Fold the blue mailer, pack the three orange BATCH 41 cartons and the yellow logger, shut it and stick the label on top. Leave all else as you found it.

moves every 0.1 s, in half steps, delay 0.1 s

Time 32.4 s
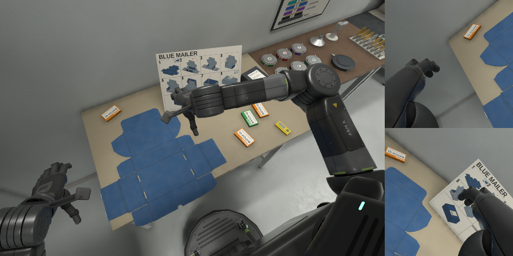C559 R494642344500600500455500589096t515464607i521629607m504630609r487629606l470622587e582600342 L414648282500600500545500411096t515536606i521370607m504369608r487369604l469375583e425641194

R503498498498500501500
R502502493494498502500
R499508486490498503500
R497512477484496505500e504504502
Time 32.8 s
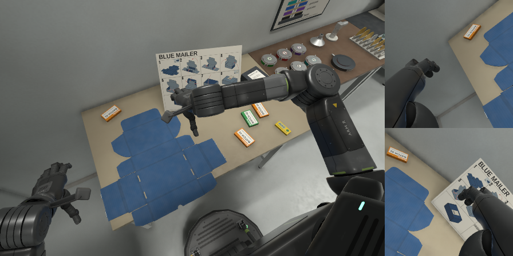C559 R494642343499600498454502589096t515464607i521630607m504631608r487631605l469625583e583601342 L414648282500600500545500411096t515536606i521370607m504369608r487369604l469375583e425641194

R497516467476494508500e508508504
R495516458469494512500e512514506
R493516449463494514500e515524509
R492512441457494516500e513520507
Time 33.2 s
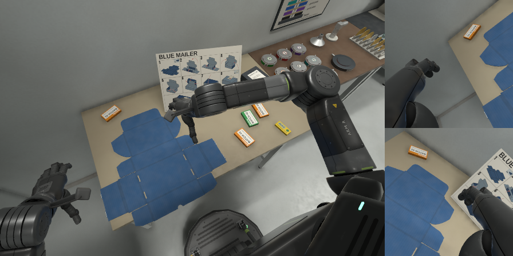C559 R492646335493598479451515586096t515464607i521630607m504631608r487631605l469625583e584603343 L414648282501600500545500411096t515536606i521370607m504369608r487369604l469375583e425641194

R493508432448496518500e517528509
R493498427442498520500e522526508
R492488425437500524500e525530509
R492468425431502526500e526530508
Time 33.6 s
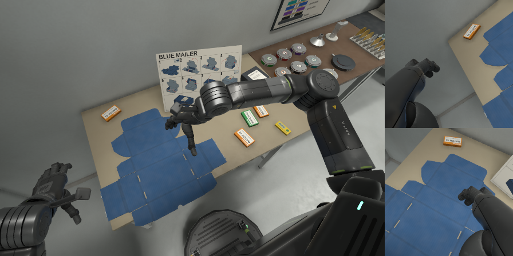C559 R489646320483582445445539574096t515464607i521630607m504631608r487631605l469625583e588608345 L414648282501600500545500411096t515536606i521370607m504369608r487369604l469375583e425641194

R495458428427504527500e530544509
R495440438422510527500e531538507
R496428452417514527500e535540506
R498412471414518526500e536542505
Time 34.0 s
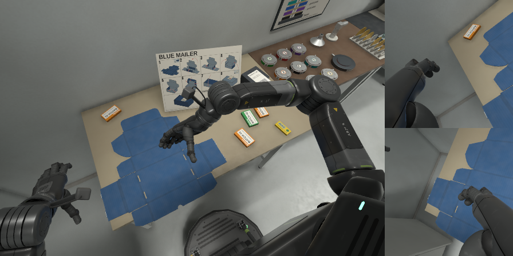C559 R487635305468538413438561550096t515464607i521630607m504631608r487631605l469625583e594616346 L414648282501600500545500411096t515536606i521370607m504369608r487369604l469375583e425641194

R501404494410524524500e540546502
R504400522406528523500e543544500
R508404549404532519500e542542498
R510416578401536516500e543544497
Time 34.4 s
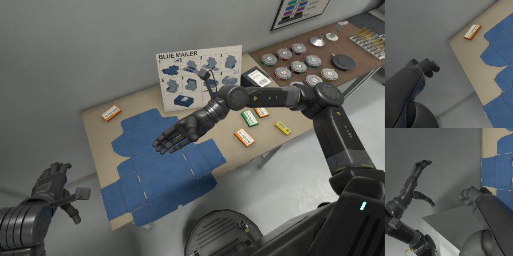C559 R486616304453482414434572521096t515464607i521630607m504631608r487631605l469625583e602624347 L414648282500600500545500411096t515536606i521370607m504369608r487369604l469375583e425641194

R516432602400540512500e545544493
R523454621402542508500e545542490
R530482633403542502500e547540489
R537512641402542498500e546538487
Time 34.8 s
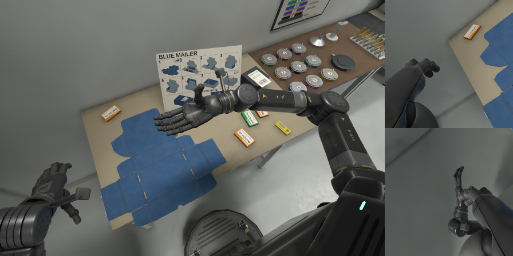C559 R488600326439431462429569490096t515464607i521630607m504631608r487631605l469625583e612632345 L414648282500600500545500411096t515536606i521370607m504369608r487369604l469375583e425641194

R544542641401542493500
R549568632405542488500e545532483
R557592615406540484500e544528481
R561612595410538479500e545526480
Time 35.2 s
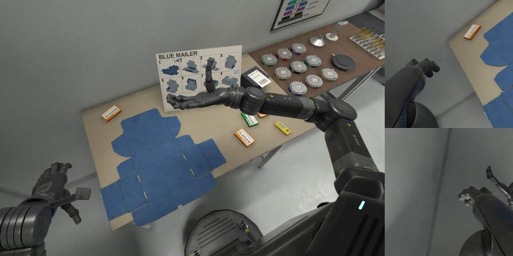C559 R497610361434436540425556465096t515464607i521630607m504631608r487631605l469625583e622639343 L414648282501600500545500411096t515536606i521370607m504369608r487369604l469375583e425641194

R567626572413536476500e542524480
R571634549415532472500e542520480
R575634528418528473500e540516479
R579632507422526472500e538514478
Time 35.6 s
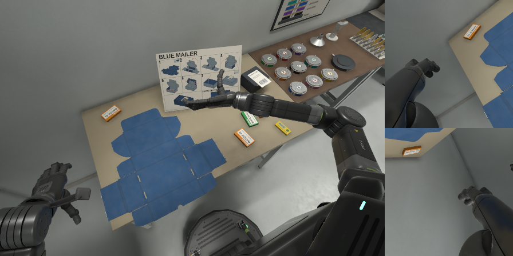C559 R509634375441479578423545454096t515464607i521630607m504631608r487631605l469625583e631644338 L414648282501600500545500411096t515536606i521370607m504369608r487369604l469375583e425641194

R581626493425524472500e537512479
R583616483428524473500e535508480
R584604475430524476500e532506480
R583590470434526478500e532504480
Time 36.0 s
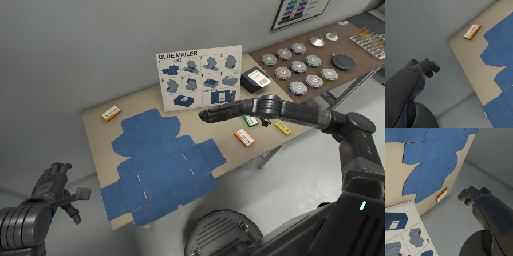C559 R528666374460541582422532446096t515464607i521630607m504631608r487631605l469625583e639646334 L415648282501600500545500411096t515536606i521370607m504369608r487369604l469375583e425641194

R582578469438526480500e528502481
R577564468444524480500e525500483
R568550470451522482500e522500486
R559538472458520485500e519500488
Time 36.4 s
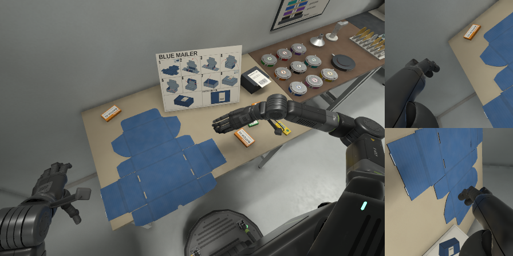C559 R545683367481576562417521449096t515464607i521630607m504631608r487631605l469625583e646647330 L415648282500600500545500411096t515536606i521370607m504369608r487369604l469375583e425641194

R549528475465518487500e517498489
R540520479473514491500e513498490
R528514483479510493500
R517508489486506495500
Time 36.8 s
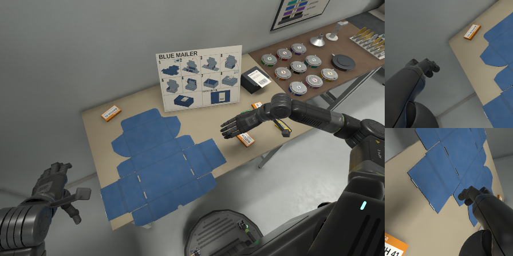C559 R555689361494590544412516455096t515464607i521630607m504631608r487631605l469625583e649646327 L415648282500600500545500411096t515536606i521370607m504369608r487369604l469375583e425641194

R508502497
hold
hold
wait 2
R502524499 L515512506500514500500
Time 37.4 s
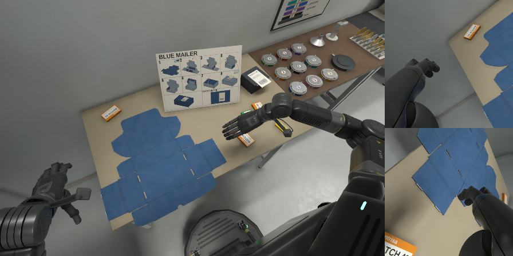C559 R557690360496592540412516456096t515464607i521630607m504631608r487631605l469625583e650646327 L415648282500600500545500411096t515536606i521370607m504369608r487369604l469375583e425641194

R502552499 L528526513500530500500
R502580499 L540540519500544500500
R500588500 L547544522502550499500
R500580500 L552550525502554499500
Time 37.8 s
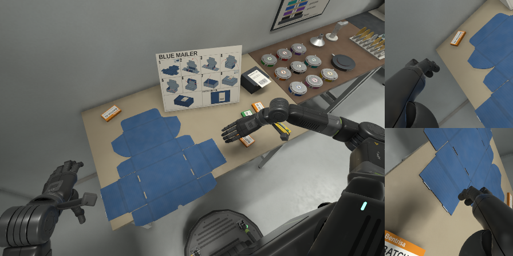C559 R557700360496592540412516456096t515464607i521630607m504631608r487631605l469625583e650650325 L419653284500600500528500404096t515536606i521370607m504369608r487369604l469375583e426644194

R500558500 L551550526502556499500
R503530500 L551550523502556499500
R502510499 L551550523502556499500
L551550523501556502500
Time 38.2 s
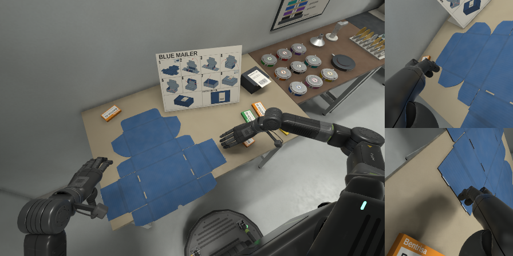C559 R557713360496592540412516455096t515464607i521630607m504631608r487631605l469625583e649654324 L430664289501600500488500401096t515536606i521370607m504369608r487369604l469375583e428652197

L550550525501554502500
L550552525502554499500
L551558523502556499500
L551568523500556500500
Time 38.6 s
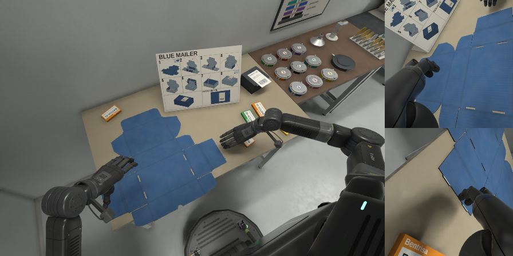C559 R557713360496592540412516455096t515464607i521630607m504631608r487631605l469625583e649654324 L440675294501600501451501413096t515536606i521370607m504369608r487369604l469375583e430659205

L551580523501552502500
L547590522500544500500
L540594519502536499500
L535598516502530499500
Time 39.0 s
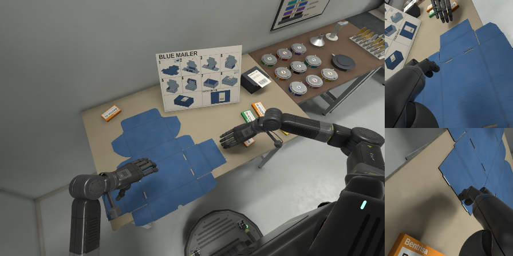C559 R557713360496592540412516455096t515464607i521630607m504631608r487631605l469625583e649654324 L451691299501600500422501437096t515536606i521370607m504369608r487369604l469375583e434667214

L530596512503524500500
L525582509501518502500
L518560506500514500500
L511534504
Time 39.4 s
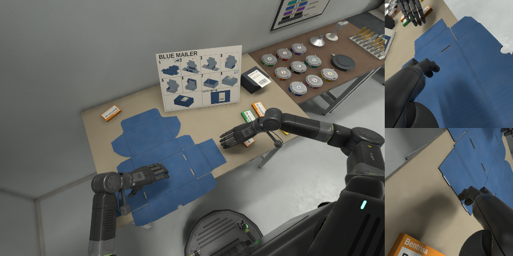C559 R557713360496592540412516455096t515464607i521630607m504631608r487631605l469625583e649654324 L457711302502600501412502452096t515536606i521370607m504369608r487369604l469375583e439674218

hold
hold
hold
hold
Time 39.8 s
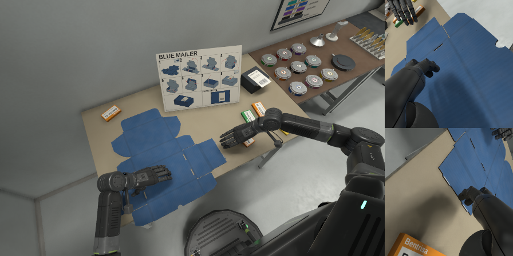C559 R557713360496592540412516455096t515464607i521630607m504631608r487631605l469625583e649654324 L458715303502600500411502455096t515536606i521370607m504369608r487369604l469375583e441676219

hold
L499496498
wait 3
L500500500
L500504500
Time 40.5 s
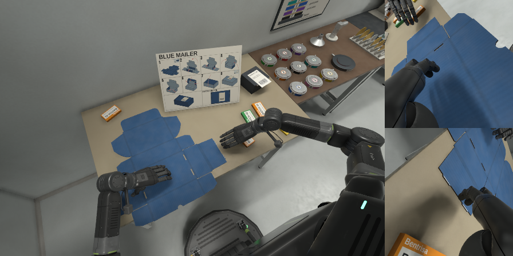C559 R557713360496592540412516455096t515464607i521630607m504631608r487631605l469625583e649654324 L458715303502600500411502455096t515536606i521370607m504369608r487369604l469375583e441676219

L500508500
L500512500
L500512500
L499510498
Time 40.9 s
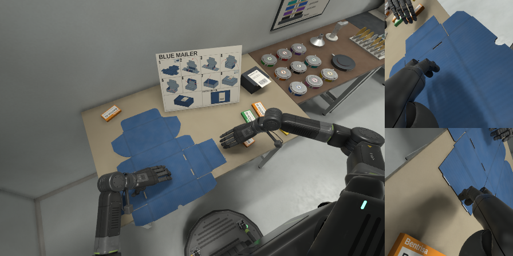C559 R557713360496592540412516455096t515464607i521630607m504631608r487631605l469625583e649654324 L458717303502600500411502455096t515536606i521370607m504369608r487369604l469375583e441676219

L499510498
L500510500
L502510499
L500510500
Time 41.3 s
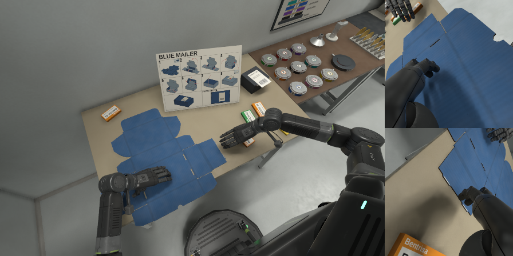C559 R557713360496592540412516455096t515464607i521630607m504631608r487631605l469625583e649654324 L458719303502600500411502455096t515536606i521370607m504369608r487369604l469375583e442677219

L499510498
L499510498
L500510497
L502510499
